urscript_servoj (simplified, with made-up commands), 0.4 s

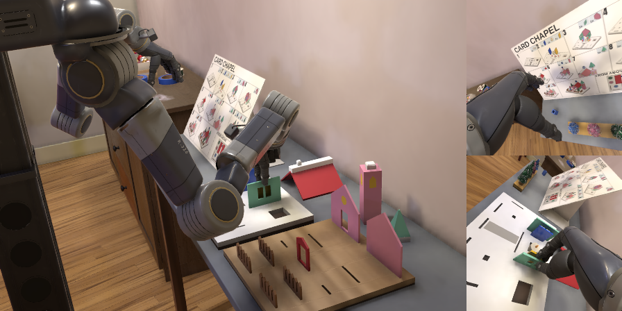R joints 33 35 -66 90 61 -77 -48, 434 -15 76, 1 3 -100, 9 100 3, 3, tips 15 34 125, 24 51 126, 6 54 125, -10 43 56, -22 42 51. L joints 99 39 -49 120 42 -101 3, 331 470 224, 0 0 -100, -91 -43 0, 96, tips 15 12 123, 21 -106 124, 4 -106 125, -13 -107 122, -28 -104 102. Torso joints 617. Base. Camera -2 -1113 635, 29 88 -39, 93 -35 -9
right: servoj([0.5781, 0.6158, -1.1449, 1.5758, 1.0610, -1.3453, -0.8369])
right: rq_move(247)
right: set_thumb([0.015, 0.034, 0.125])
right: set_index([0.024, 0.051, 0.126])
right: set_middle([0.006, 0.054, 0.125])
right: set_ring([-0.010, 0.043, 0.056])
right: set_little([-0.022, 0.042, 0.051])
left: servoj([1.7250, 0.6746, -0.8580, 2.0985, 0.7288, -1.7699, 0.0605])
left: rq_move(0)
left: set_thumb([0.015, 0.012, 0.123])
left: set_index([0.021, -0.106, 0.124])
left: set_middle([0.004, -0.106, 0.125])
left: set_ring([-0.013, -0.107, 0.122])
left: set_little([-0.028, -0.104, 0.102])
set_torso([0.617])
set_base([0.000, 0.000, 0.0000])

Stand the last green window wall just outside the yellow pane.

right: servoj([0.5791, 0.6200, -1.1413, 1.5795, 1.0645, -1.3509, -0.8344])
right: rq_move(214)
right: set_thumb([0.015, 0.032, 0.125])
right: set_index([0.024, 0.063, 0.126])
right: set_middle([0.006, 0.061, 0.125])
right: set_ring([-0.010, 0.041, 0.061])
right: set_little([-0.021, 0.040, 0.056])
set_base([0.000, 0.000, 0.0001])
